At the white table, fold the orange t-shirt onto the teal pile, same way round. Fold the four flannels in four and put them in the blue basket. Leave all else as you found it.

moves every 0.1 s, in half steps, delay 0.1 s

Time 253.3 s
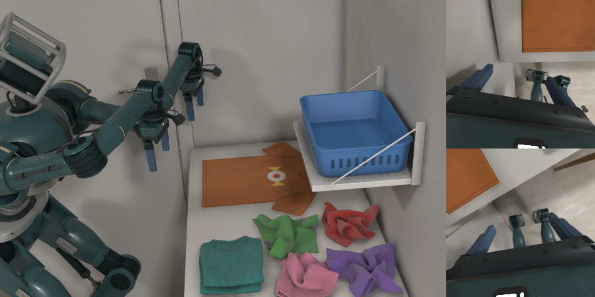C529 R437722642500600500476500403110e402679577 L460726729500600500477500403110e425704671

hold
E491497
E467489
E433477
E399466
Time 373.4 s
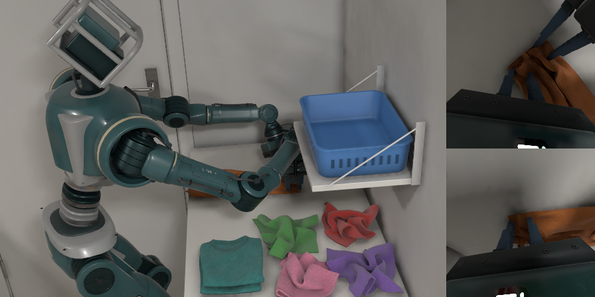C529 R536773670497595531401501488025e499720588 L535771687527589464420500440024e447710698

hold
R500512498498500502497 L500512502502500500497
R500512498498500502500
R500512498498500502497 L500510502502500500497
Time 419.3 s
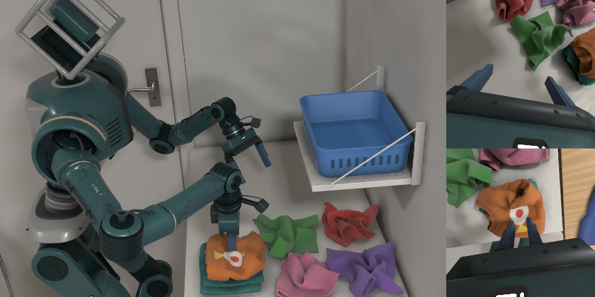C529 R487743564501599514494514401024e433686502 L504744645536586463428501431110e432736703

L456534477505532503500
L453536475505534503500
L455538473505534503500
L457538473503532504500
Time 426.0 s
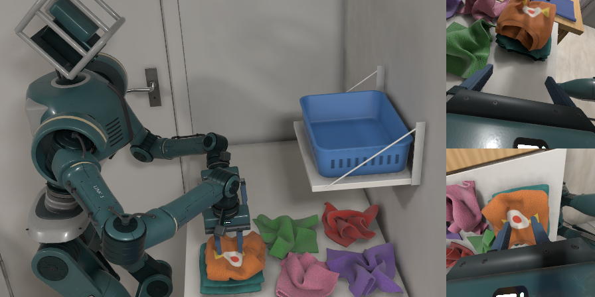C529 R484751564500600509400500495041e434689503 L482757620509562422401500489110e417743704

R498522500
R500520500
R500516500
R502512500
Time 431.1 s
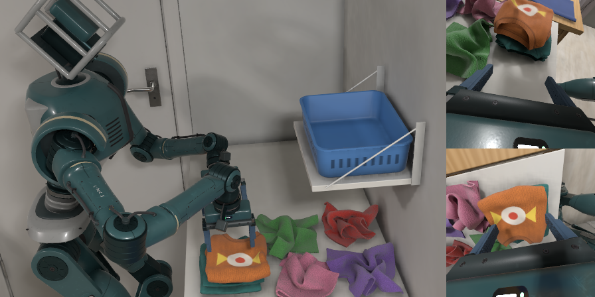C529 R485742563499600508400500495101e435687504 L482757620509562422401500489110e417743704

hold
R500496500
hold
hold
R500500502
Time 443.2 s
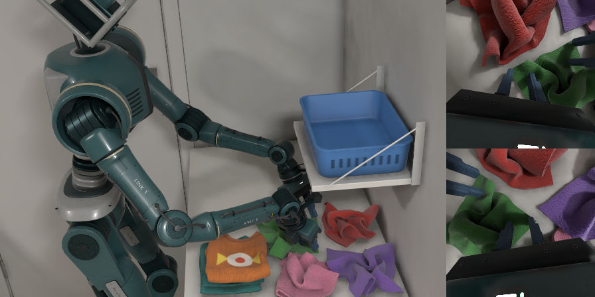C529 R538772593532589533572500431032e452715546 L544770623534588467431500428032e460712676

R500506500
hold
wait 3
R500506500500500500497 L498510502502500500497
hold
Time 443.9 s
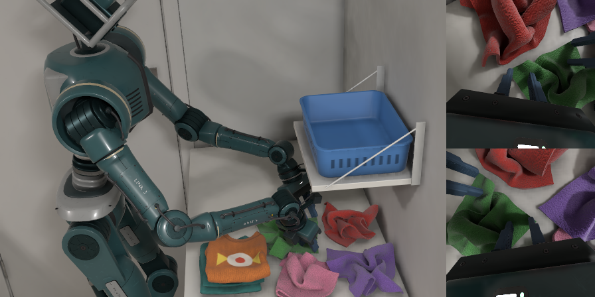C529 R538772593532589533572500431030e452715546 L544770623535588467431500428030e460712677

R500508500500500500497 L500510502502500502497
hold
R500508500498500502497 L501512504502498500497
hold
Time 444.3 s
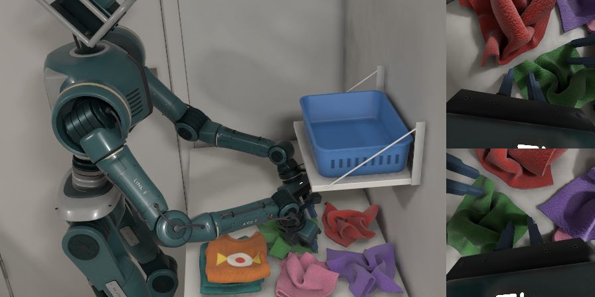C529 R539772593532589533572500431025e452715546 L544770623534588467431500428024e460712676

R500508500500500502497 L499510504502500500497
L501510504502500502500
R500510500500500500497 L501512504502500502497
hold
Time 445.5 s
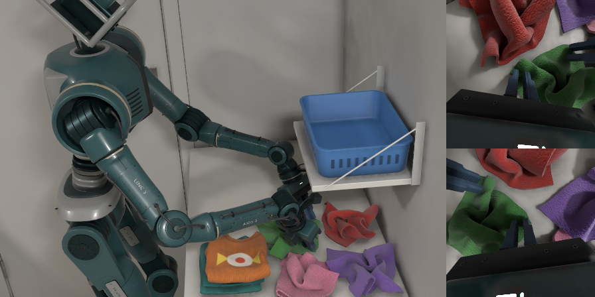C529 R539772593532589533572500430009e452715546 L544770622535588467431500428008e459712676

R498510500498500502497 L501512506502500502497
hold
hold
hold
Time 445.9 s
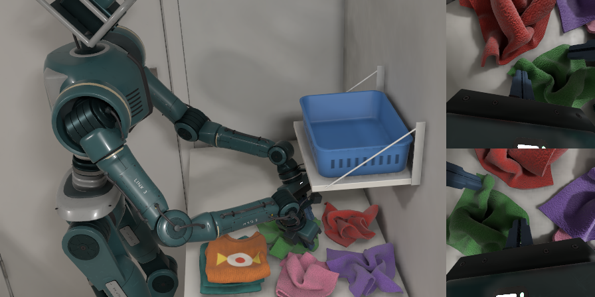C529 R539772593532589533572500430004e452715547 L544770622534588467431500428000e460712676

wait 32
L501508504
L501504504
L501500504
L501494504502500502500
L500488502
L502486500502500500500
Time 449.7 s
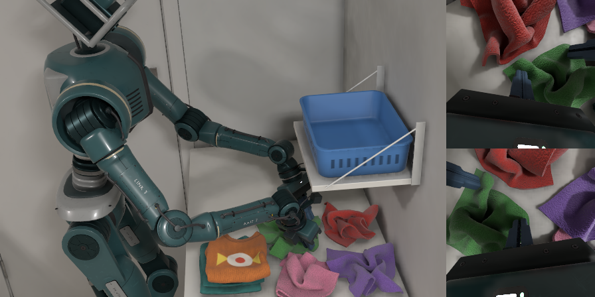C529 R539772593532589533572500430004e452715546 L544769623534588468431500428000e460712677

L502488500
L500492500
L500494500
hold
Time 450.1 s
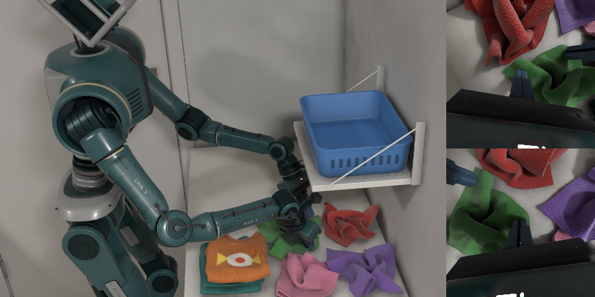C529 R539772593532589533572500430004e452715546 L544767623534589468431501428000e460712677

hold
hold
L504502499502500500534
L504502501502500498500
L506504501503500495500
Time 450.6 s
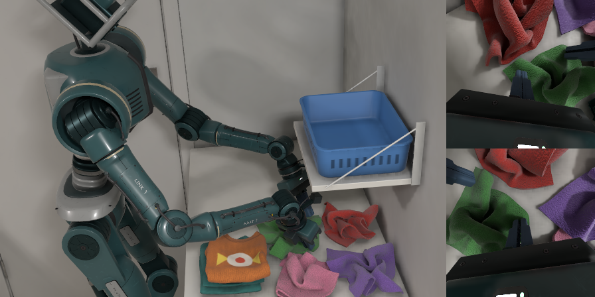C529 R539772593532589533572500430004e452715547 L544767623534589469431501428005e460712677

L505508503505500495500
L504508501
L502508502
L502508500
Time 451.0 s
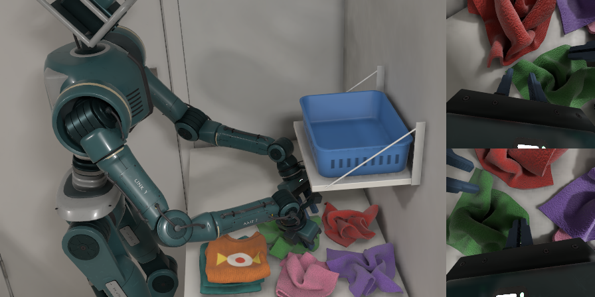C529 R539772593532589533572500430004e452715547 L545768624537588471431505428034e460712677

L502510500
L500510500
L500508500
L500508500
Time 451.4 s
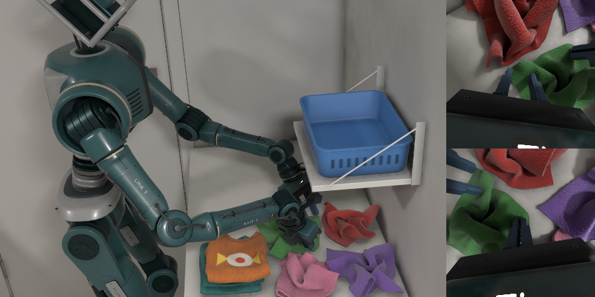C529 R539772593532589533572500430004e452715547 L545769624537588471431505428034e460712676

hold
hold
L500504502
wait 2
L500504500
L500508500
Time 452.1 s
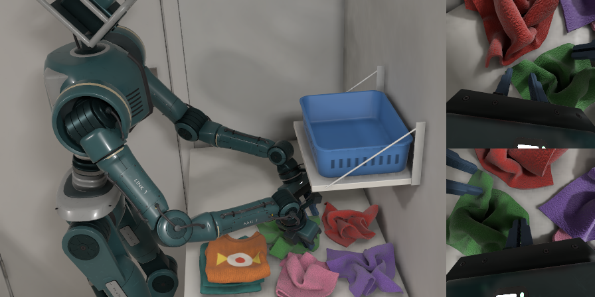C529 R539772593532589533572500430004e452715547 L545770624537588471431505428034e460712676

L500510500
L500512500
hold
L500512502
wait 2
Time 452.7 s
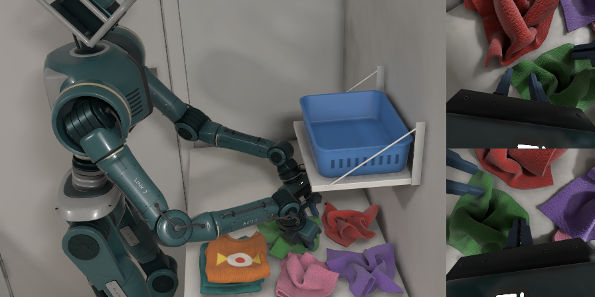C529 R539772593532589533572500430004e452715547 L545770624537588470431504428034e460712676

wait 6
L500512500502498500497
hold
L500512502502500500500
L500512502502500500497
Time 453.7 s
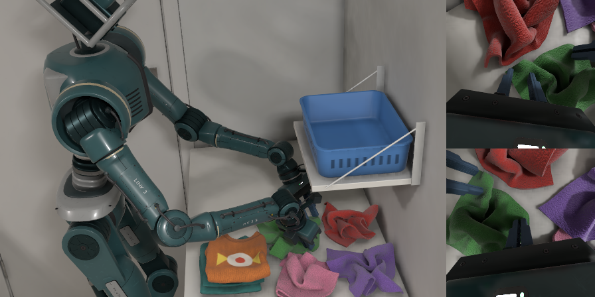C529 R539772593532589533572500430004e452715547 L545770623537588470431504428029e460712676

hold
L500512502502500500497
hold
L501512504502500502497
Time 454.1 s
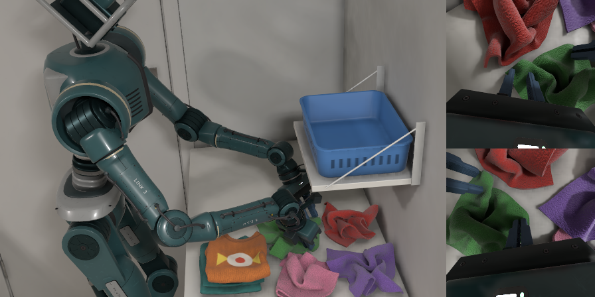C529 R539772593532589533572500430004e452715547 L545770623537588470431505428026e460712676

hold
L501512504502500500497
hold
L501512504502500500497
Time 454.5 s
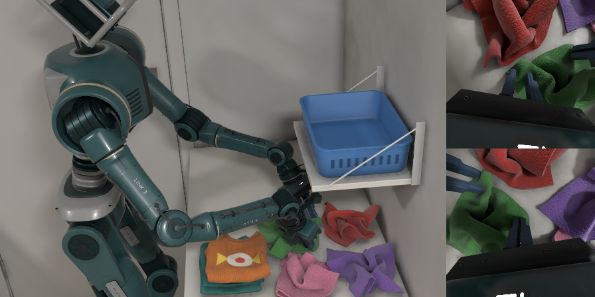C529 R539772593532589533572500430004e452715547 L545770623537588470431505428021e460712676

hold
L501512504502498502497
hold
L501512504502500502497
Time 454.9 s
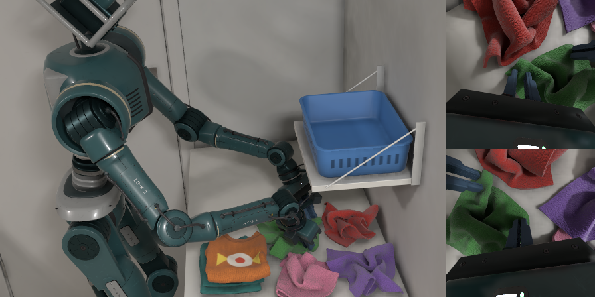C529 R539772593532589533572500430004e452715547 L545770623537588470431504427013e460712676

hold
L501512506502500500497
hold
L501512504502500502497
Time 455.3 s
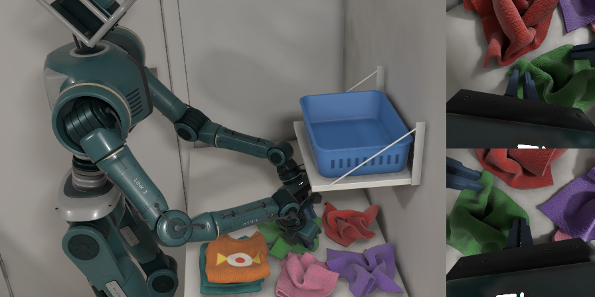C529 R539772593532589533572500430004e452715547 L545770623537588470431505428011e459712676

hold
L501512504502500502497
hold
hold
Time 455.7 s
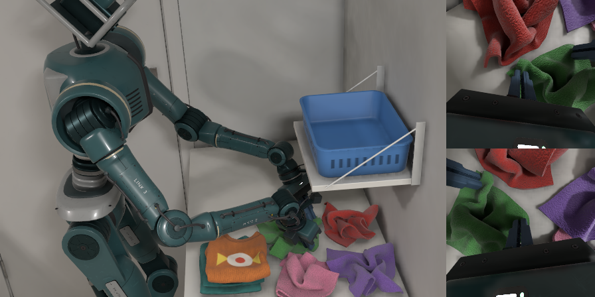C529 R539772593532589533572500430004e452715547 L545770623537588470431505428005e460712676

hold
hold
L501512504502498500507
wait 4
R496498501 L499500504499500504490
R492484503500498502500 L495488509495500509500
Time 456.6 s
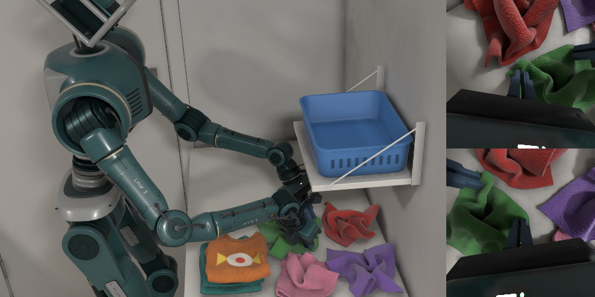C529 R539772593532589533572500430004e452715546 L545770623537588470431505427005e459712676

R489468508500498502500 L486472516
R484456511 L479456522498502502500
R478456514 L470454527
R476462516 L466460530
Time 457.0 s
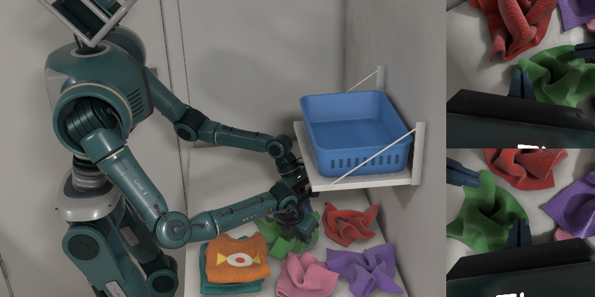C529 R536765595531589533572500431003e451715544 L542764627534589469431501428004e456715683

R478464516500500498500 L467464532500500498500
R479462518499500496500 L469464533499500496500
R479462520501500492500 L470464537499500494500
R479462522500500490500 L472464539500500490500
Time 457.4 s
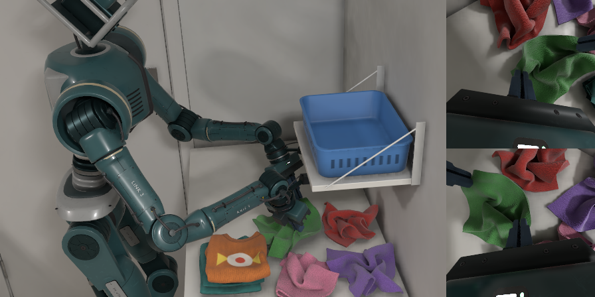C529 R531757599533588533572499431003e448716542 L535756634536588468431502428004e450719691

R479462522500500490500 L472464539500500488500
R480460524500500488500 L472464539500500488500
R480462526500500488500 L474466539500500490500
R480464526500500490500 L476468540500500490500
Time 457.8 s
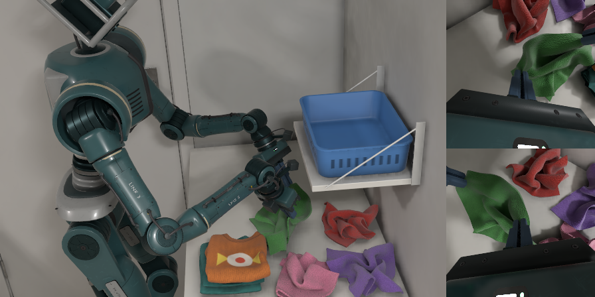C529 R526748604541585533572492431003e445717541 L528747643544584468432508428004e443721700

R480464528500500490500 L475470543500500490500
R480466528500500488500 L475470543500500488500
R484472523500500490500 L480476536500500490500
R488480516501500494500 L486482527501500494500
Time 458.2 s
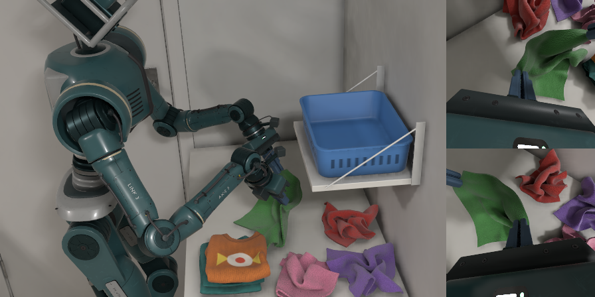C529 R523742609547582533571487431003e444718542 L523742651550581468432513427004e436722709

R496490511 L494492515
R499498504500500500495
hold
hold
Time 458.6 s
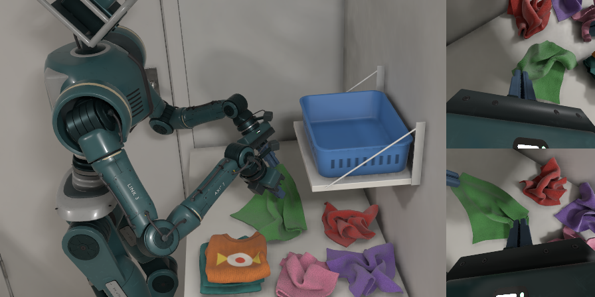C529 R521740611549581533571486431000e444718542 L522740654551580469433515427004e435722710

hold
hold
R500500500 L500500500
hold
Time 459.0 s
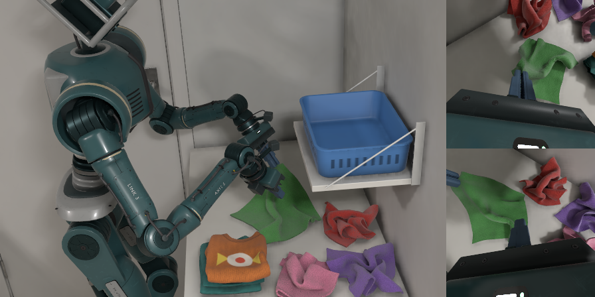C529 R521740611549581533571486431000e444718542 L522740654551580469433515427004e435722710

hold
hold
hold
R500500502501500504540 L502502514501500504500
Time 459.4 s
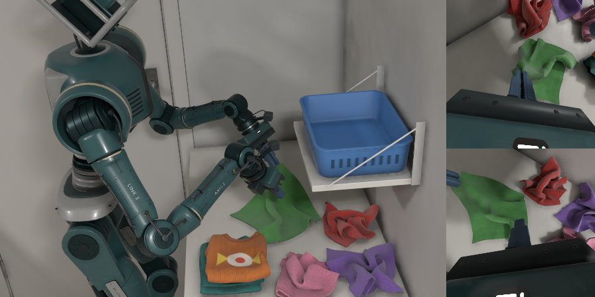C529 R521740611549581533571486431000e444718542 L522740654551580469433515427004e435722710

R501502506499500508540 L505506528499500508500
R504504512500500512540 L509512545498500512500
R505508515499500516539 L511518557498500514500
R505508519499500516500 L514522561499500516500
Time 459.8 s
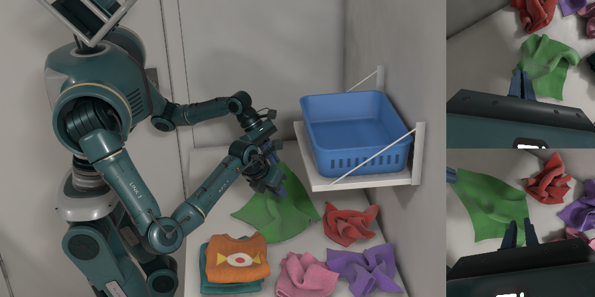C529 R522741613540585533572493431030e448718545 L524743664543584468432508427004e436720714

R506508523499500518500 L514524561499500518500
R506510525501500516500 L516526560501500516500
R509512527500498512500 L518528558500500512500
R511518531 L519532554
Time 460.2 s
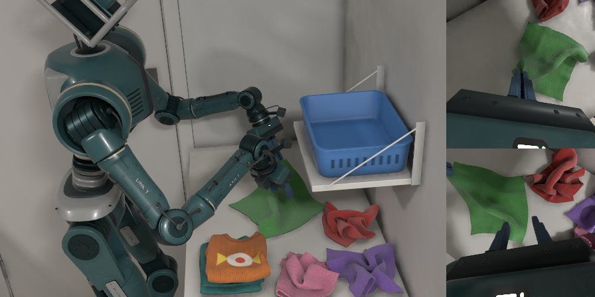C529 R524743618531589533573500431046e453716551 L527749676534588468431500428004e439716718

R514520534500500502500 L521536551
R514526538 L521538551
R517528540 L523540551
R521530541 L522538549
